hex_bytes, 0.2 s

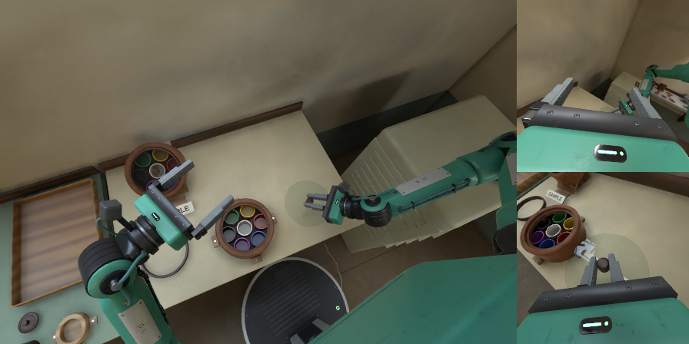R 195 755 236, -71 62 32, 40 -1 91, 22. L -88 428 167, 68 7 73, 73 -13 -67, 110. Camera 871, 3 91 41, 100 -3 0

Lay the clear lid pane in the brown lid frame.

95765E8BA8958127A3E0A7FF7FB7FE800800800000
